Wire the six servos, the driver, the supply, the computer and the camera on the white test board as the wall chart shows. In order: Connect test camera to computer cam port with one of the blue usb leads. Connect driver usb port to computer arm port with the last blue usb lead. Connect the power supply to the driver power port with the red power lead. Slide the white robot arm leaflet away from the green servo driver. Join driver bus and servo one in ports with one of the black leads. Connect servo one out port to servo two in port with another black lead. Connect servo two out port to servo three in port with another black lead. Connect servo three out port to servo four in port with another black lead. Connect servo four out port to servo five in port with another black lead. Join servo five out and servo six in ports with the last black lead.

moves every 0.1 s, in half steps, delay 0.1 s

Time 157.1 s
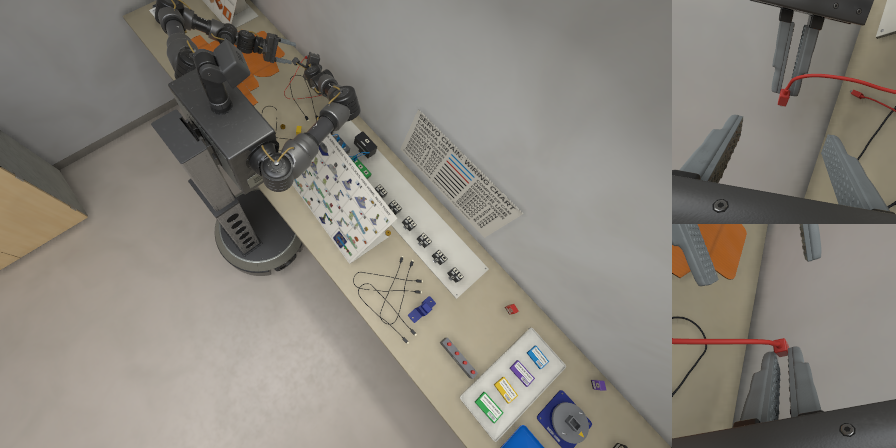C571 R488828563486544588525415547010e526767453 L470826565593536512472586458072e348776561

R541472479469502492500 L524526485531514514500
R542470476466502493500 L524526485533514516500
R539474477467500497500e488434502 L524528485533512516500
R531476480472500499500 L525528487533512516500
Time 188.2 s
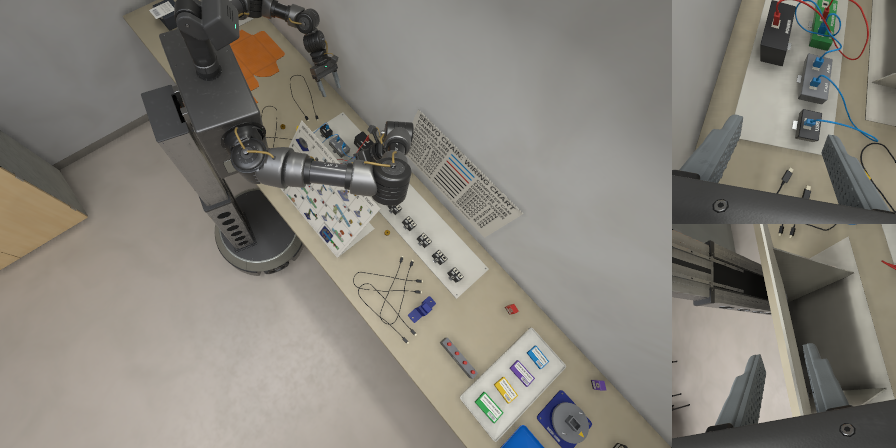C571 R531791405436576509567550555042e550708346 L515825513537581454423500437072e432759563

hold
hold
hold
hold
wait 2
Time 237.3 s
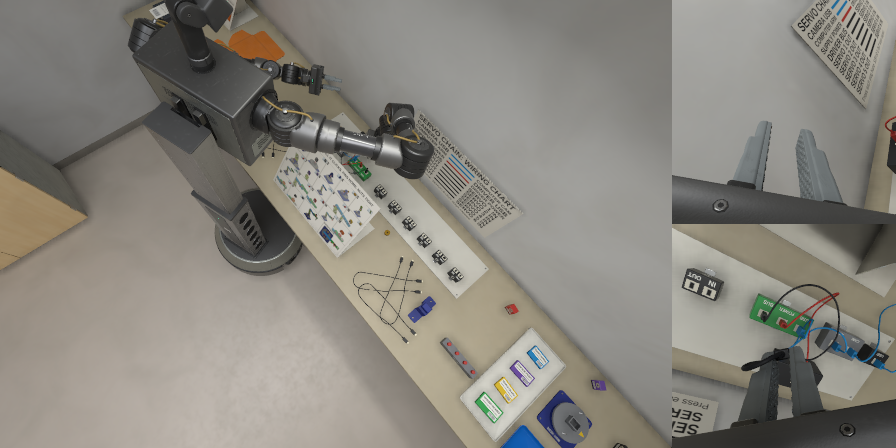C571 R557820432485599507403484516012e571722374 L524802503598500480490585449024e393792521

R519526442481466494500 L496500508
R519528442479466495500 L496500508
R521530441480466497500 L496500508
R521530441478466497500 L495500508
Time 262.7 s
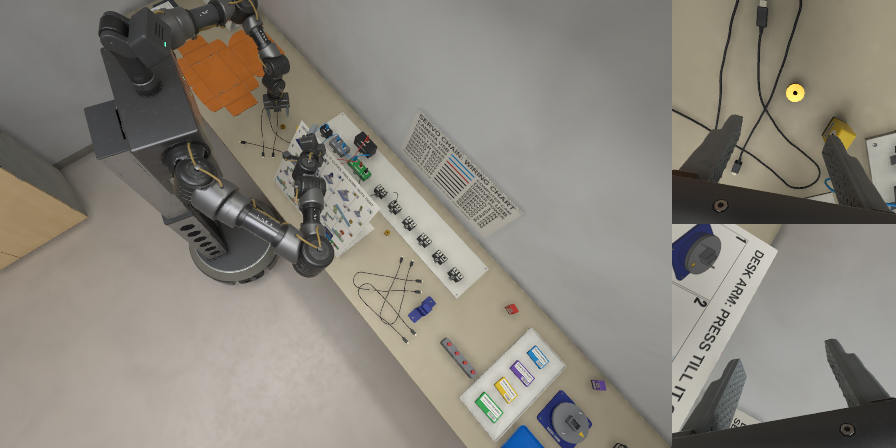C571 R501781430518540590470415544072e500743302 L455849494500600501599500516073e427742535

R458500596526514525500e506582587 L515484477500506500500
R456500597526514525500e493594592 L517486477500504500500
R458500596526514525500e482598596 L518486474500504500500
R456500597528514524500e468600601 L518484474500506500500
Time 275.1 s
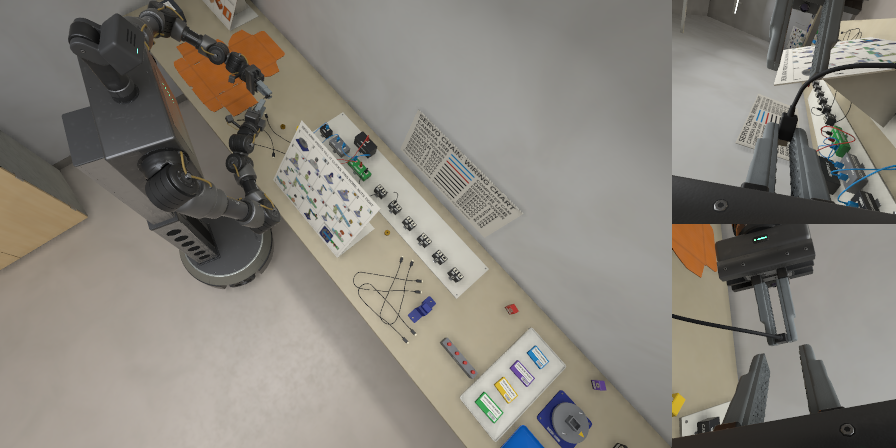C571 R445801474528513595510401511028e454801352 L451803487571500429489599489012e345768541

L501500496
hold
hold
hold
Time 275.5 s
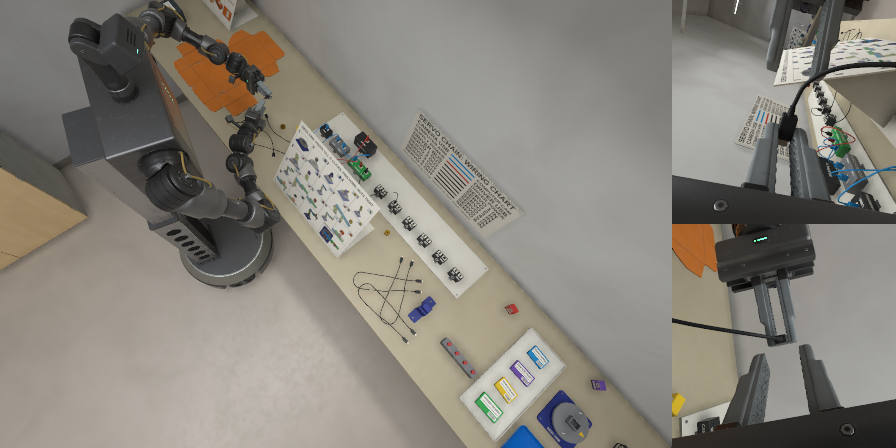C571 R445801474528513595510401511028e454801352 L451803486571500429489599489012e345768541

hold
hold
R504502511
R508504523
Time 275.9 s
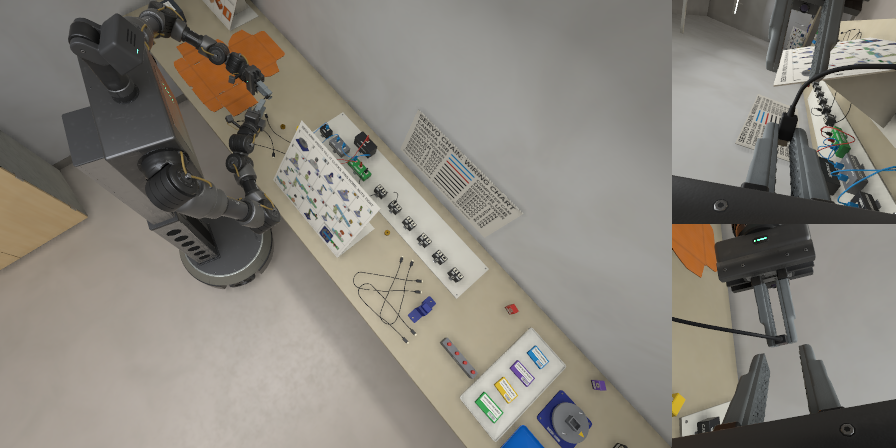C571 R445801474528513595510401511028e454801352 L451803486571500429489599489012e345768541

R510504528
R510506528500502500500
R509504524
R507502521
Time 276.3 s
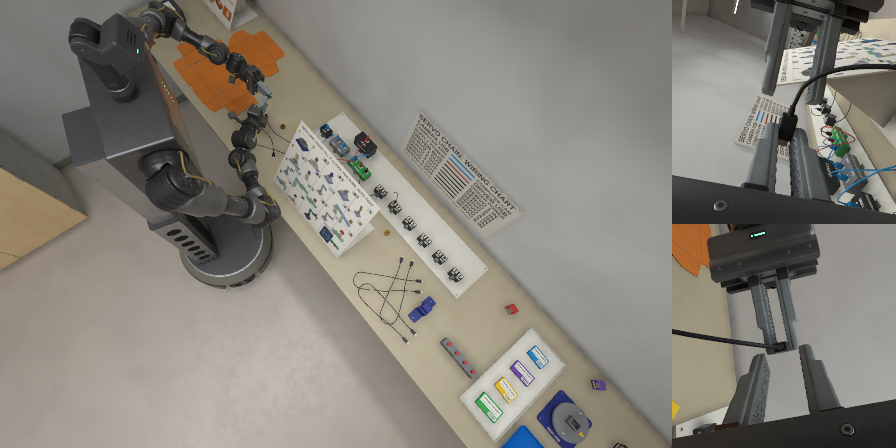C571 R447802480529513595510401510028e454800356 L451804486571500429489599489012e345768541

R508502516
R505502513
hold
hold
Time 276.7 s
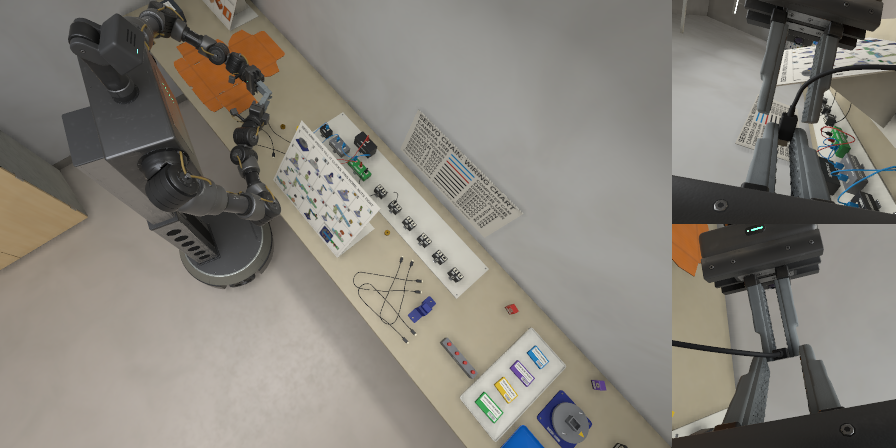C571 R448802483529513595510401510028e454800359 L451803486571500429489599489012e345768541

hold
R499498498500500500472
R500500500
R500500500
hold
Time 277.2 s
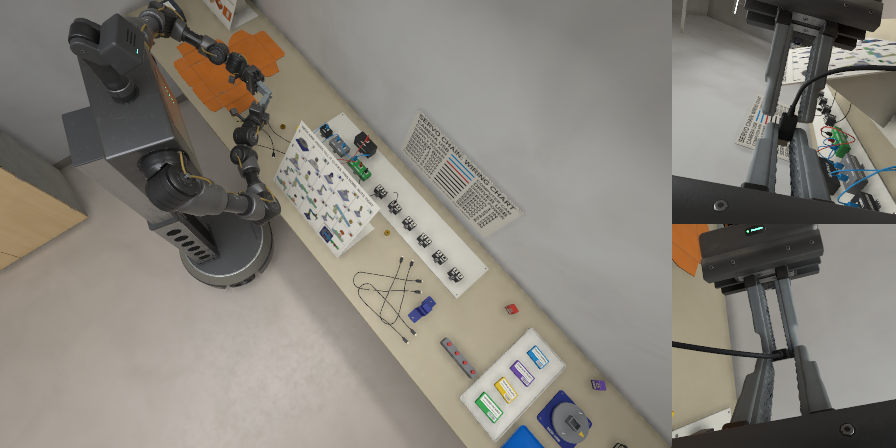C571 R448803483529513595510401510014e454800359 L451803486571500429489599489012e345768541

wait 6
R500496500
hold
hold
hold
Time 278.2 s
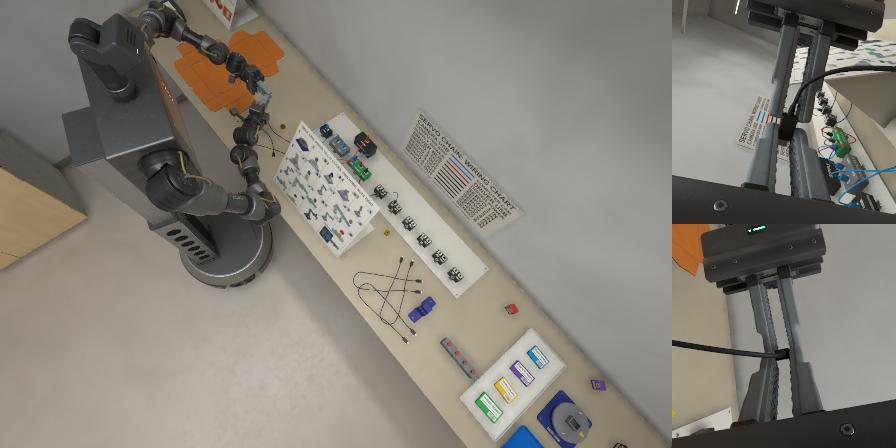C571 R448802484529513595510401511012e454800359 L451803486571500429490599489012e345768541

L500500500500500500500
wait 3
L499502498500500500515
L499502498500500500512
hold
L500498500
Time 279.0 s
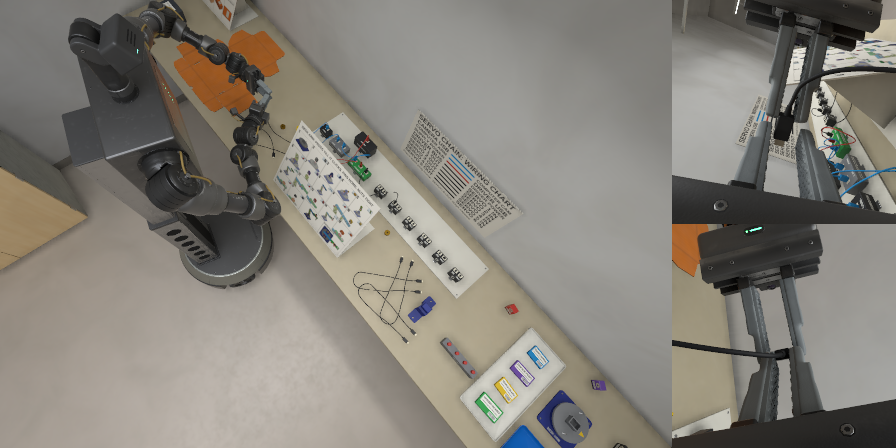C571 R448802484529513595510401510012e454800359 L451803486571500429489599489027e345768541

hold
R496500482499498503500 L488500513
R491500458499498504500 L472504527502500499500
R495506451498494511500 L460514530512498498500
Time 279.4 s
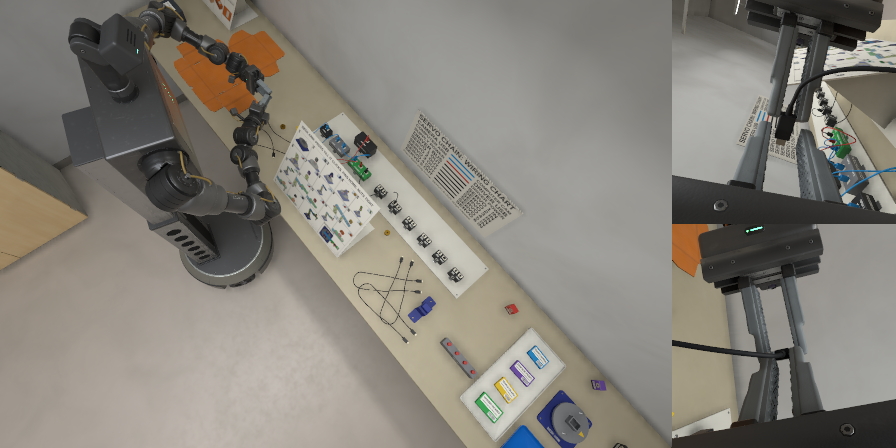C571 R448802483528513595510401510012e454800358 L450803487571500429490599489024e344768541

R503514461497490520500 L457528518524498496500
R515520476494488525500 L470540498531498493500
R518524485493488528500 L486544484535498491500
R521524486491488529500 L495546474535498491500
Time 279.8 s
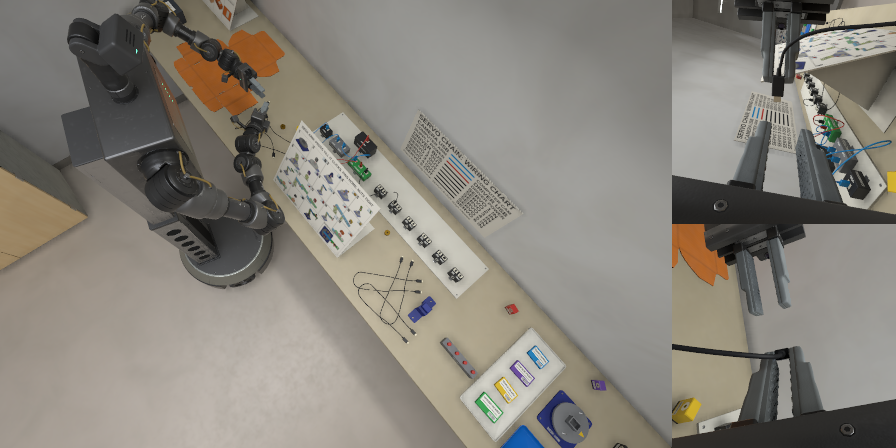C571 R448804475521518596522403514012e459798349 L442808491572507431492600503024e339763543

R518526485491488527500 L496546472537498491500
R515526482489488527500 L496546472538498493500
R512528481487488530500 L495544470538498493500
R511528479484490531500e542462487 L494544472536498493500
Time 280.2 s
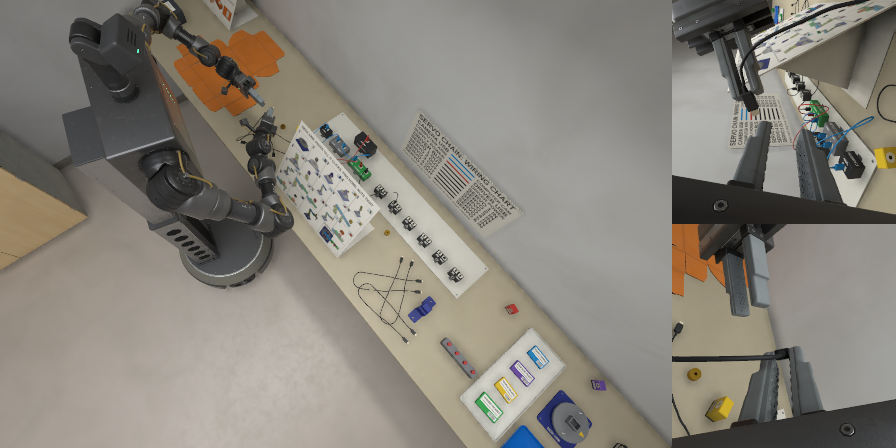C571 R452810472509527596539410522012e467792344 L442818485574520435498596528024e339765542

R511532477482492532500e541462489 L495546474536498493500
R508532474479494531500e535466491 L495546474537498491500
R502536470477494532500 L496544472537498491540
R497534467475496530500 L494544472537498491540
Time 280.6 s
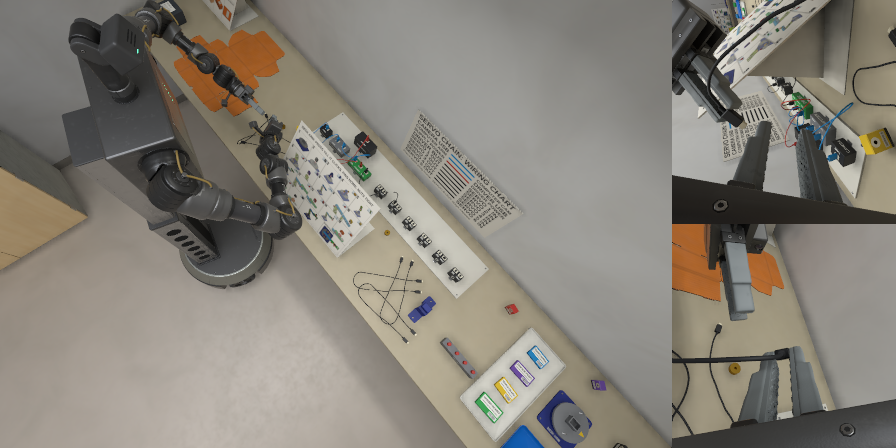C571 R454816467497539592555424534012e475785342 L441827480576532443503586552024e340768540

R491534465474498529500 L495544474536498493540
R486536461472500529500 L495544474538496493533
R479536459472502527500 L497542474537496491500
R472536457470504524500 L495544474535498491500
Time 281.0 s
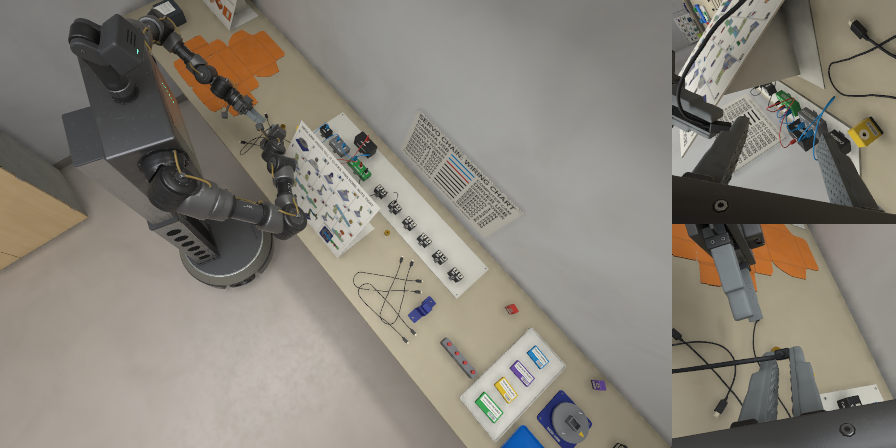C571 R452823460486553584569445547012e479781340 L440836474579541454506569572068e340774536

R466536453470506522500 L497542475535498491500
R458536449467508520500 L496542476538498493500
R455536446466510519500 L495542474538496493500
R448538444468512516500 L495542474535496491500
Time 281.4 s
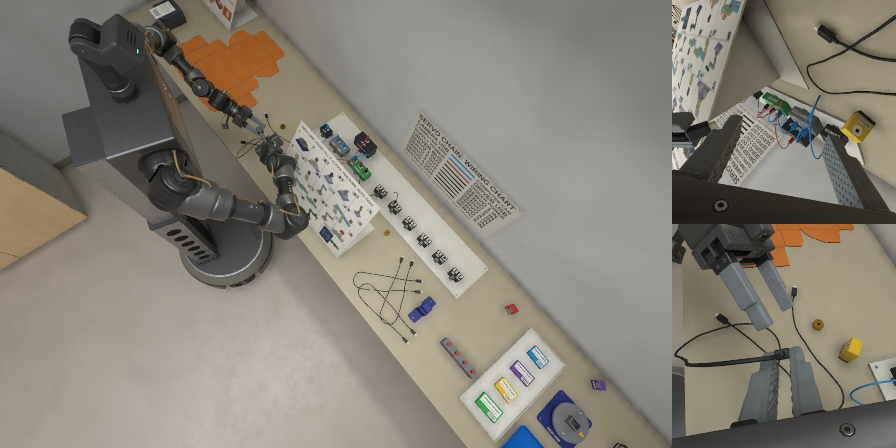C571 R446831450479567572578467553012e480780340 L439845469582546466509548587072e340783529

R443538442467514514500e497502514 L496540476535498491500e502544452
R438538440468516512500e494504519 L496538476535498491500
R440536439467516510500 L497538475535498491500
R444532446472516506500 L496536478531498493500
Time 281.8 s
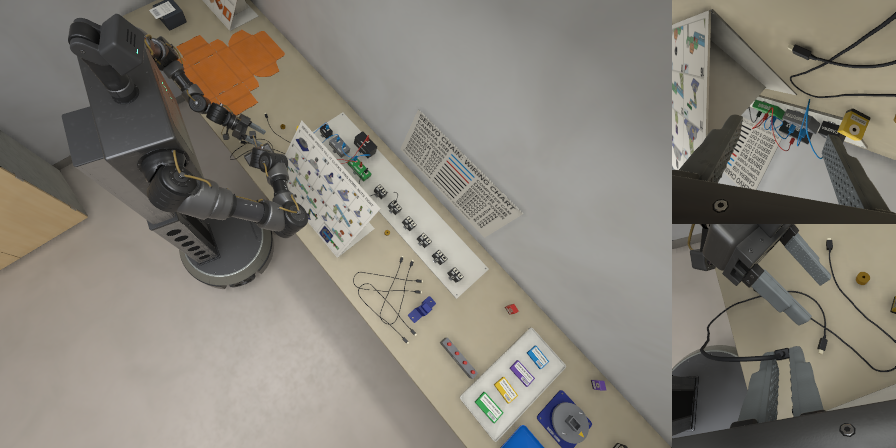C571 R435838439478579557586488550012e479780343 L439853464585548480510524597072e340792520

R453526458478514504500 L498530482528498494500
R466520470484510502500 L497522486522498496500
R477514478488506502500 L498516490516498496500
R487506488494504500500 L498510494509498497500
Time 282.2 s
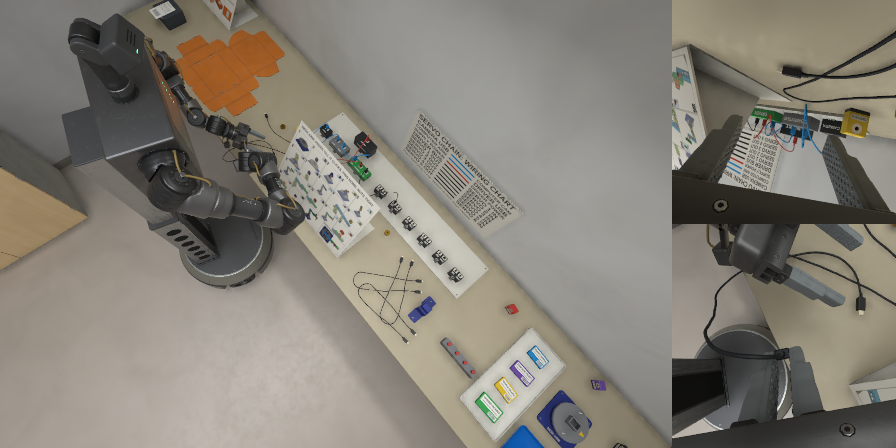C571 R425844429481587546591498542012e476783347 L438859460587548490509504599072e340799510

hold
hold
hold
hold
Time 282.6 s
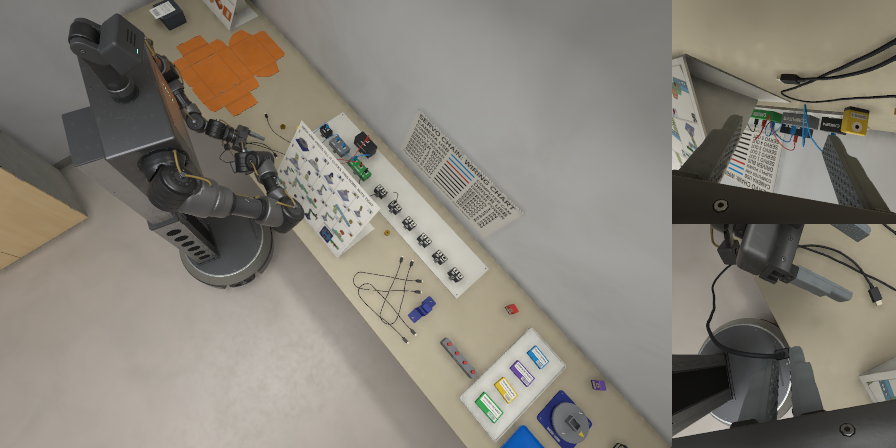C571 R423845428482588543591499541012e476784348 L438860460588547493508500600072e340801507

hold
R500502500 L501500502
hold
R500502500
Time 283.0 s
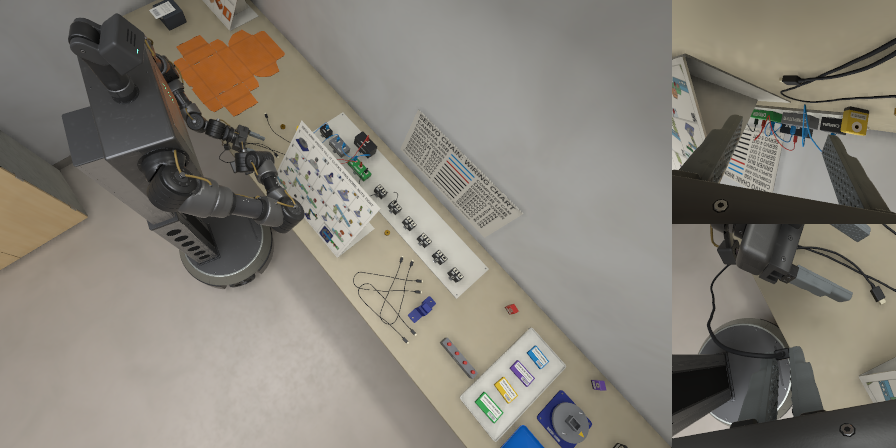C571 R424845428482588543591499541012e476784348 L438860460588547493508500600072e340801507

hold
hold
L505500502500508500500
L508502504500516500500
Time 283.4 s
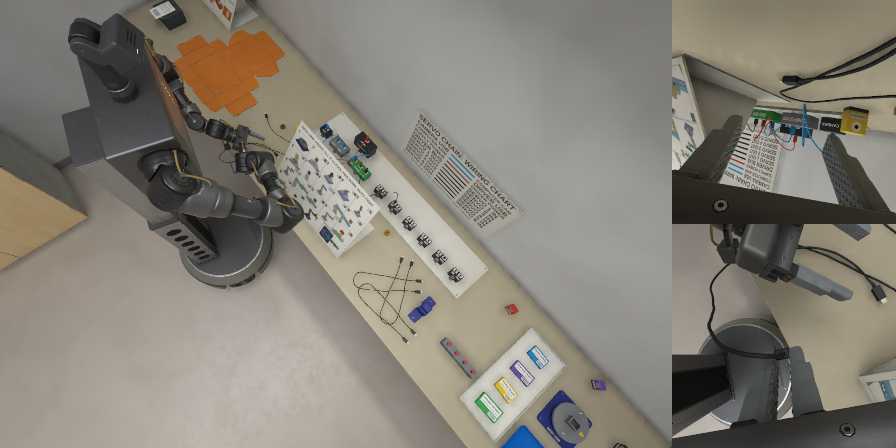C571 R424845428482588543591499541012e476784348 L438860460588547493508500600072e340801507

L512502509500526500500
L510506509500532500500
L512504510500534500500
L512504509501534502500
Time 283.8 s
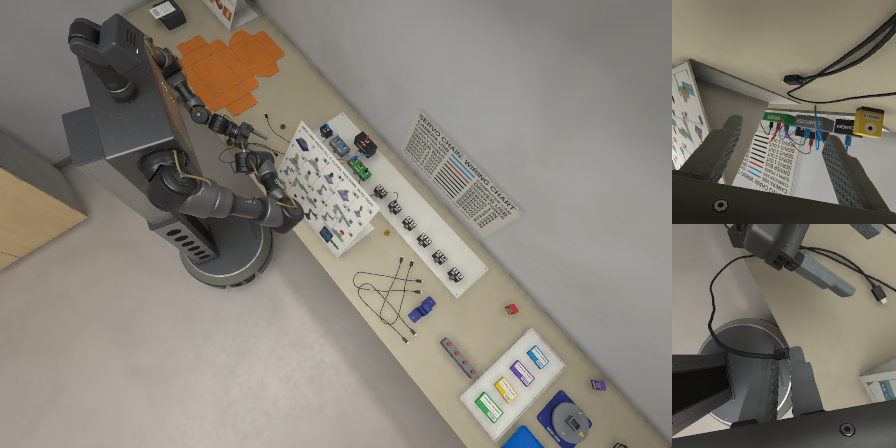C571 R424845428482588543591499541012e476784348 L440861461586546479524500597072e343796515

L512504509499534503500
L510504511498536501500
L510506511500536500500
L510504511500536500500
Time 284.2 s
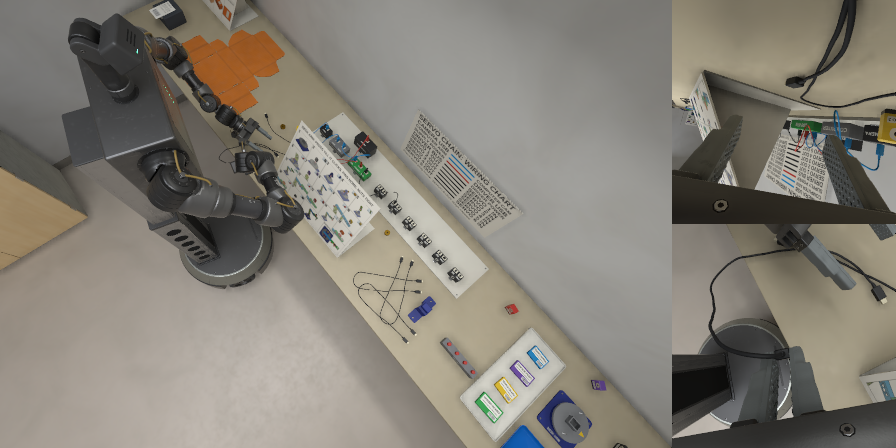C571 R424845428482588543591499541012e476784348 L442862463578547459546500589072e350790523

L510504509500536500500
L511504513500534500500
L508504510501530502500
L507502508501526502500
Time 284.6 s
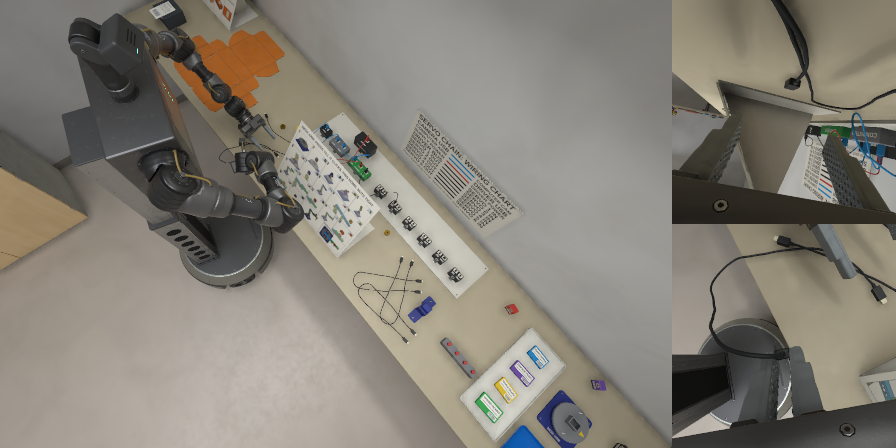C571 R424845428482588543591499541012e476784348 L444863465566547441566500575072e359785528

L504502505500518500500
L504500505500512500500
L501500502500506500500
L501498502500504500500
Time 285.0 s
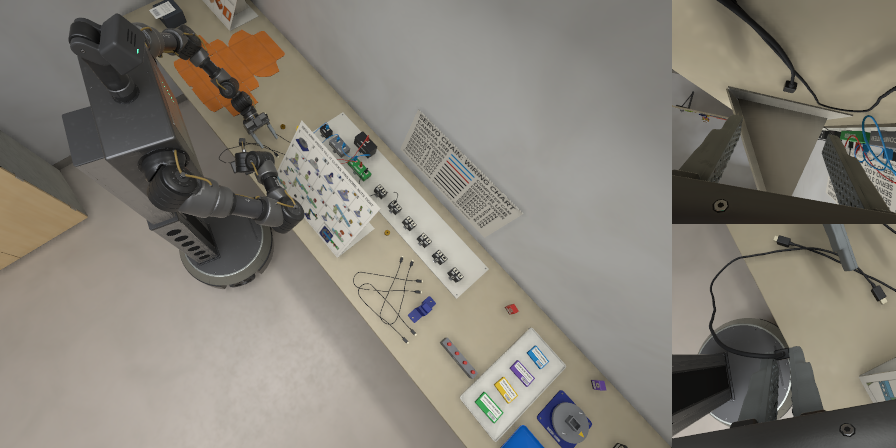C571 R424845428481588543591499541012e476784348 L445863467557547433576500565072e365783529

hold
L500500500
hold
hold
hold
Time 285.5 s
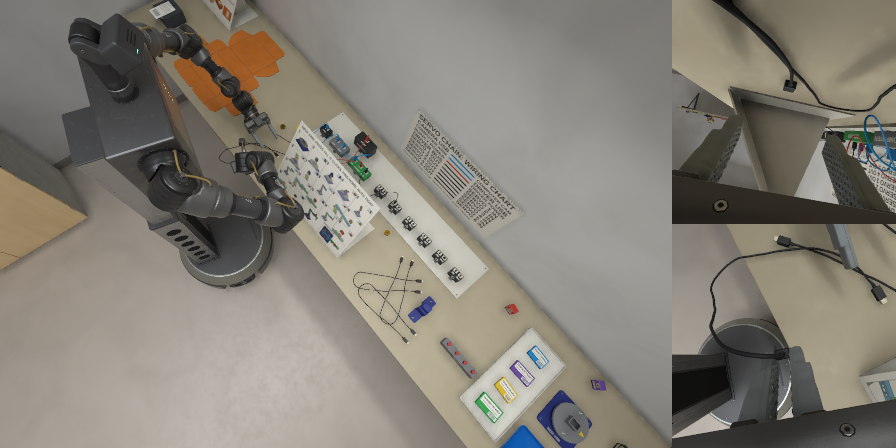C571 R424845428481588543591499541012e476784348 L445863467556547432577500564072e366782529

L499500498
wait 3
L507506491500498500460
L515514482500498500460
L519522476500498500460
L520524478
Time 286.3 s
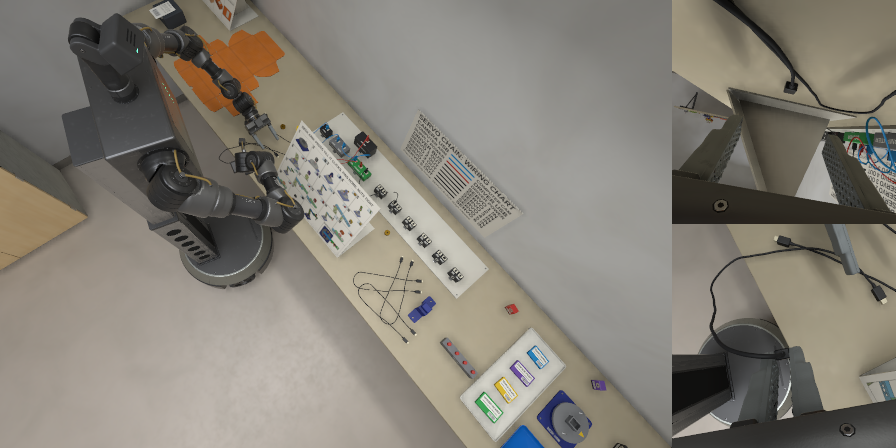C571 R423845428482588543591499541012e476784348 L447865465557547432577500564072e367784528

L517528481500498500473
L514528484
L510528486500498500500
L507526491
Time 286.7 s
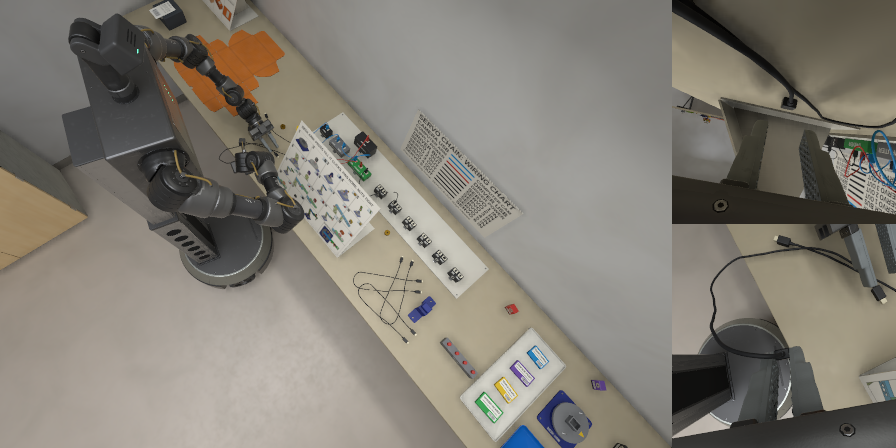C571 R424845428481588543591499541012e476784348 L450870461557547433576500565030e370788522

L504524494
L503520497
L501514497
L500510500
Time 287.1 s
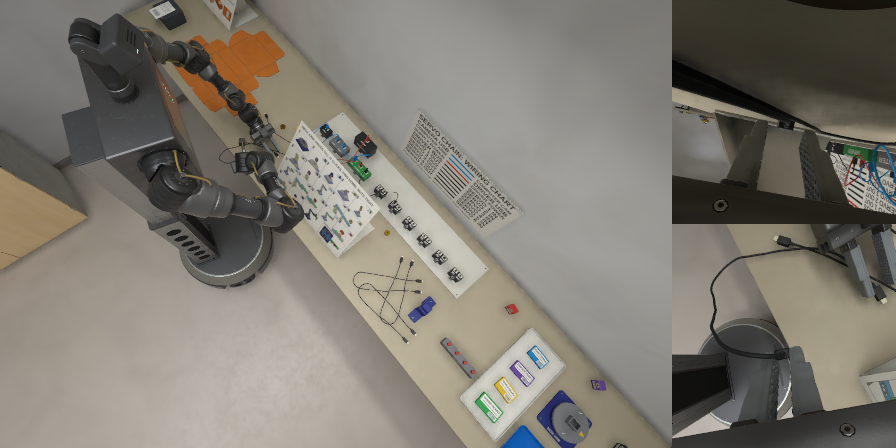C571 R424845428482588543591499541012e476784348 L451875460558547433576500565030e372791518

hold
hold
L500506500501498502470
hold
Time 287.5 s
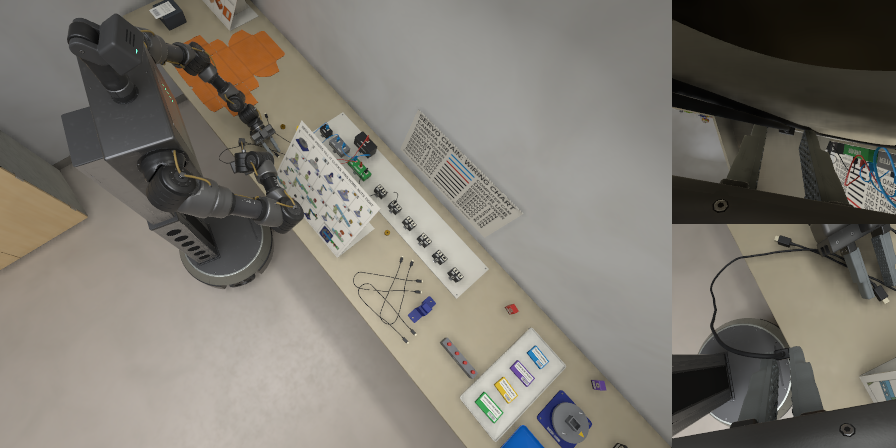C571 R423845428482588544591499541012e476784348 L451875460558546433576500566030e373792518

L498506501501500504500
hold
hold
hold
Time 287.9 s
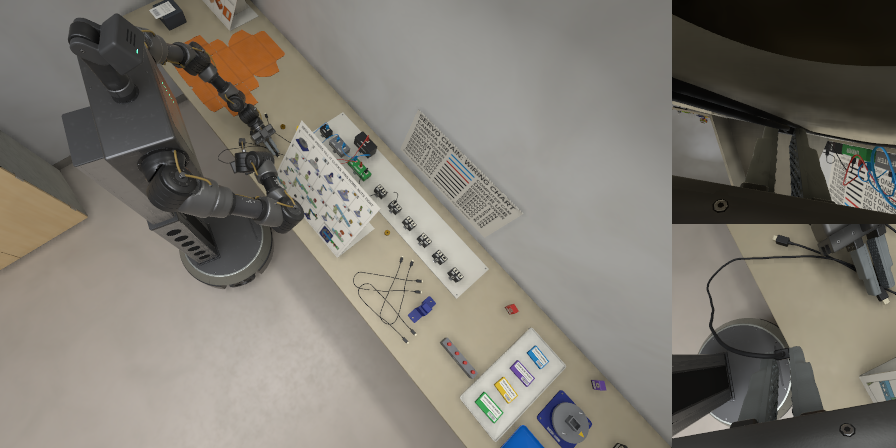C571 R424845428482588543591499541012e476784348 L452875460559546434575499566012e373792518

hold
hold
R505492496 L495486498
R510486492498498501500 L496460495498500505500
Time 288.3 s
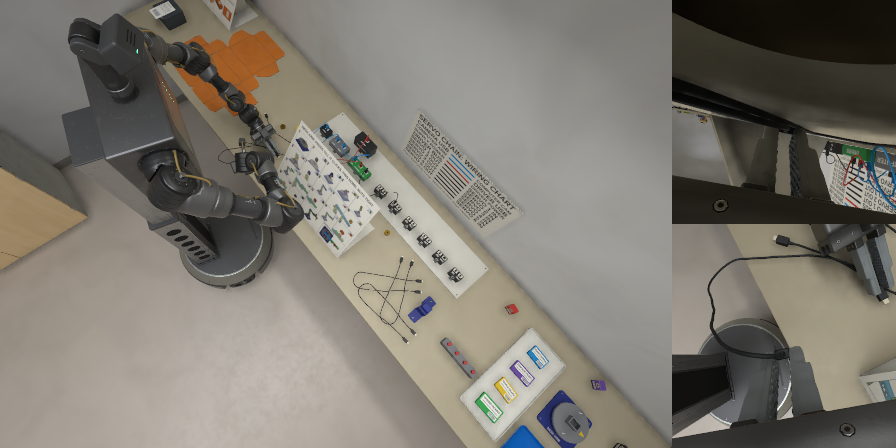C571 R424845428481588543591499541012e476784348 L452875460559546434575500566012e373792518

R515478488 L500424494493496509500
R516474486496498501500 L500400487486494516500
R518470485 L498388484480492522500
R518470485 L499386479476492528500
